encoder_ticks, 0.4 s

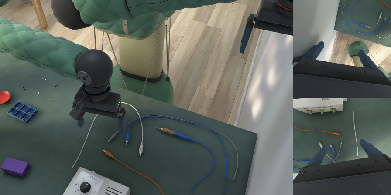R joints 99 9 -91 94 -89 89 -102, 727 203 105, 12 1 -99, 11 -99 0, 110. L joints 106 -19 70 112 -115 -107 -99, 537 576 334, 0 0 -100, 0 -100 0, 110. Torso joints 479. Camera 1098 468 779, -59 -21 -78, -33 94 0
3176,2155,1014,3115,1040,3056,888,110,3259,1834,2841,3319,745,831,918,110,479

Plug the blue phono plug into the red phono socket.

3159,2137,1031,3106,1014,3067,892,110,3260,1834,2840,3319,744,831,918,110,479
